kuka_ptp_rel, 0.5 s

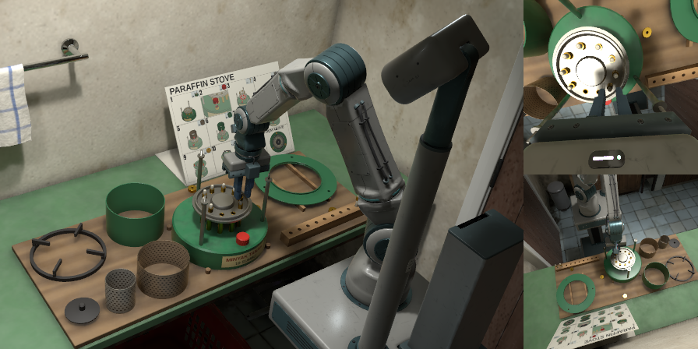R joints -41 25 -33 121 21 40 3, 469 97 187, 0 0 -100, -15 -99 0, 18. Torso joints 575. Base. Camera -630 977 1253, 62 -53 -58, -58 -81 12

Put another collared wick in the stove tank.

PTP_REL {A1 11.75, A2 0.34, A3 -1.46, A4 -7.67, A5 -1.50, A6 7.27, A7 -12.37}
